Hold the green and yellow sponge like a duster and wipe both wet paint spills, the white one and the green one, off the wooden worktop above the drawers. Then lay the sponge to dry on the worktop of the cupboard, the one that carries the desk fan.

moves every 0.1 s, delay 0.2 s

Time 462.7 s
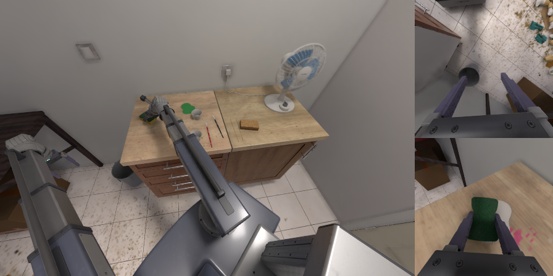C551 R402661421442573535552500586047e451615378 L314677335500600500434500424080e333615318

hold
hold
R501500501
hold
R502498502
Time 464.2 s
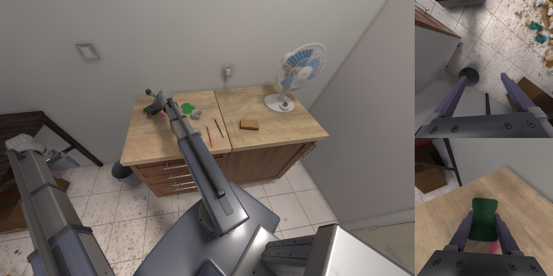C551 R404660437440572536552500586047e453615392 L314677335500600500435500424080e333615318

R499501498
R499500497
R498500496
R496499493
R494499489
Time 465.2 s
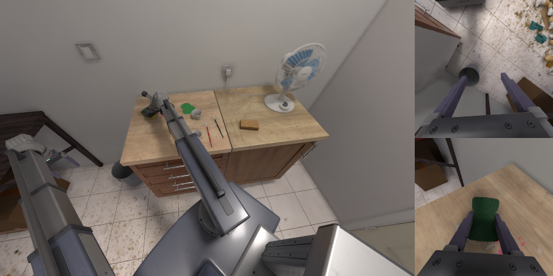C551 R400661429442573535552500586047e448615385 L314677335500600500435500424080e332615318

R488499480
R490499483
R492499486
R494499488
R495499489
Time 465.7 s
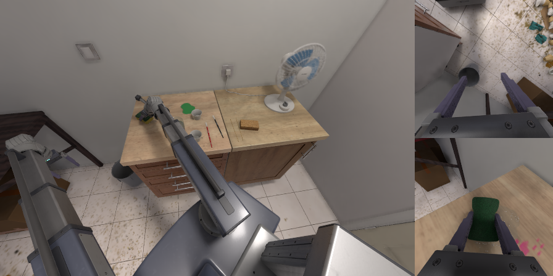C551 R394661421442573535552500586047e444615378 L314677335500600500435500424080e333615318

R496499490
R497499490
R499500489
R501500487
R504499486
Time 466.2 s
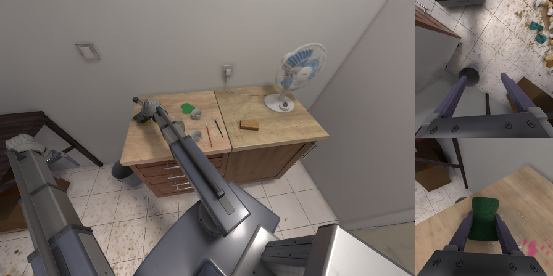C551 R393661417442573535552500586047e443615375 L314677335500600500435500424080e333615318

R507499485
R509499485
R509500486
R509500486
R509500487
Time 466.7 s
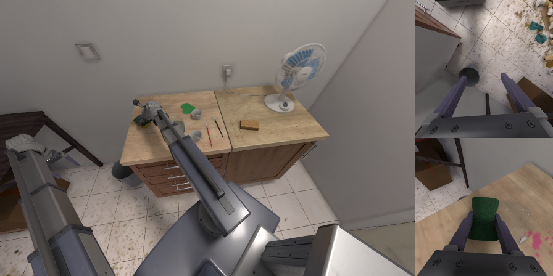C551 R396661411442573535552500586047e446615368 L314677335500600500435500424080e333615318

R510500491
R511500498
R514500508
R516500517
R517499524
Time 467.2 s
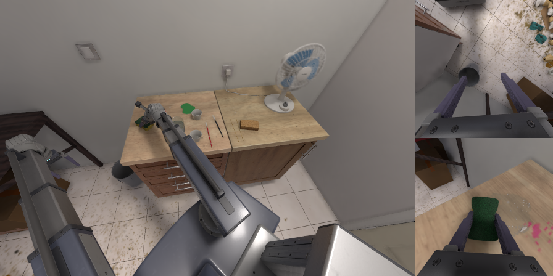C551 R404660409442573535552500586047e454614366 L318677335500600500435500424080e337614319

R517500527
R517500527
R517500526
R516499524
R514499521
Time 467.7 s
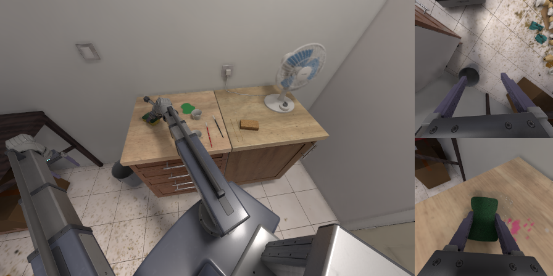C551 R409661421442574534551501586047e457615377 L314677335500600500434500424080e333615318

R509500515
R506500510
R504499506
R503499504
R502499504
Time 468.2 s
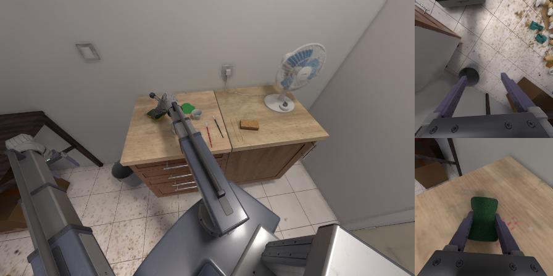C551 R413661428442573534551501586047e460615384 L314677335500600500434500424080e333615318

R502500504
R503500504
R503499504
R503499504
R503499504
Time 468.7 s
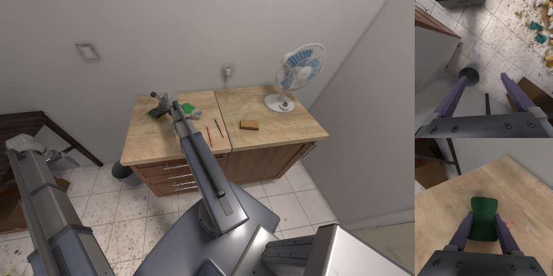C551 R414661430442574534551501586047e461615385 L314677335500600500435500424080e333615318

R503500504
R502500504
R502499504
R501499504
R500499504
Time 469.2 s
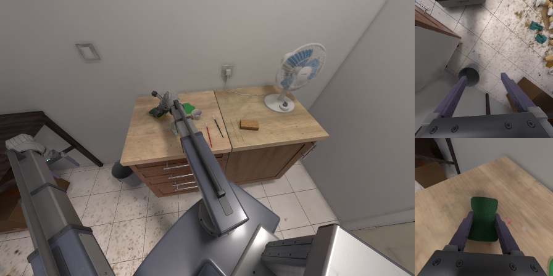C551 R415661432442573534551501586047e461615387 L314677335500600500435500424080e333615318

R498500505
R496500505
R493499506
R489499506
R484499506
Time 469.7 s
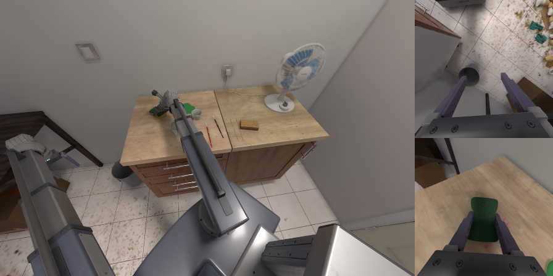C551 R414661434442574534552501586047e461615389 L314677335500600500435500424080e332615318

R479499506
R477499507
R481499506
R485499504
R489499502
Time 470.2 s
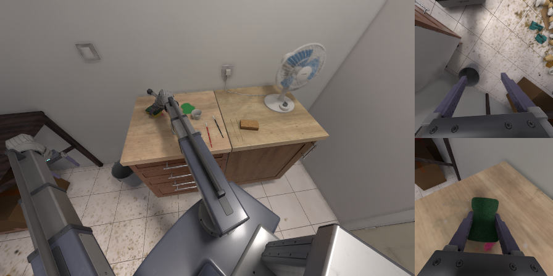C551 R406661437442574535552500586047e454615392 L314677335500600500435500424080e332615318

R491499502
R493499501
R493499501
R494499501
R495499501
